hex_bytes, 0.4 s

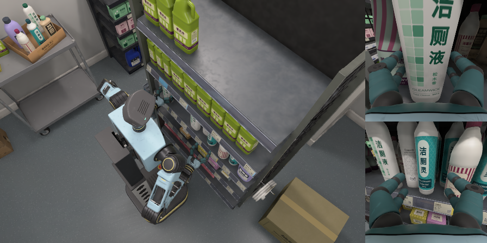R 78 1548 639, 57 0 82, 82 0 -57, 80, tips 18 -48 131, 19 48 131, -19 48 131, -19 -48 131. L -147 1559 1085, 66 0 75, 75 -1 -66, 89, tips 19 53 131, 19 -52 131, -19 -53 131, -19 52 131. Base. Camera 1655, -3 88 48, 100 3 0

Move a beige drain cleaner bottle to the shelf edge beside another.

7FF7FE78E80080080048F8008008008008008008008008008008008007FA80A7738008008003468007E47F6800800800800800800800800800800800800
